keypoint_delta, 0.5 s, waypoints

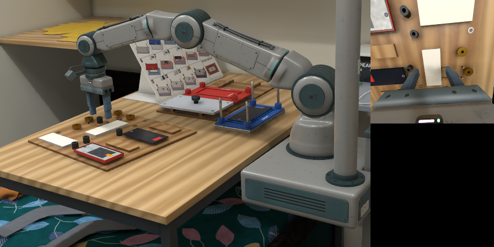R -310 551 1750, 1 100 0, -72 0 69, 68. Base. Camera 1461, -2 33 94, 100 7 0

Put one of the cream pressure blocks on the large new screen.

R499550499499501500499500500 B500500500
